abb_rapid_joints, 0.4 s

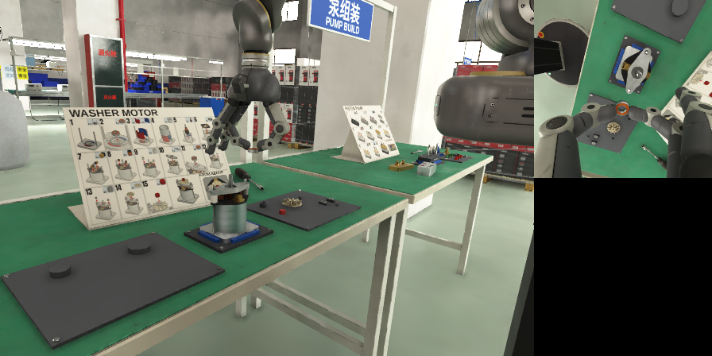R joints -7 30 -15 117 3 40 -28, 527 -50 193, -1 0 -100, 100 0 -1, 17, tips 0 -22 158, 30 95 177, 0 18 160, -30 96 176. Torso joints 880. Base. Camera 184 688 328, 37 -90 -24, -92 -39 5
MoveAbsJ [-7.0,30.3,-15.2,117.5,3.0,39.8,-27.9], vmax, fine, tool0;
g_MoveTo 17.1;
Set_thumb [0.0,-22.2,158.2];
Set_index [30.3,94.9,176.5];
Set_middle [0.0,18.1,160.4];
Set_ring [-30.3,95.6,176.2];
Set_torso [879.7];
Set_base [0.0,0.0,0.0];

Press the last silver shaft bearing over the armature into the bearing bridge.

MoveAbsJ [-10.6,36.3,-13.7,112.4,5.4,38.8,-21.6], vmax, fine, tool0;
g_MoveTo 2.4;
Set_thumb [0.0,-14.7,154.2];
Set_index [30.3,95.1,176.5];
Set_middle [0.0,6.4,154.5];
Set_ring [-30.3,95.5,176.2];
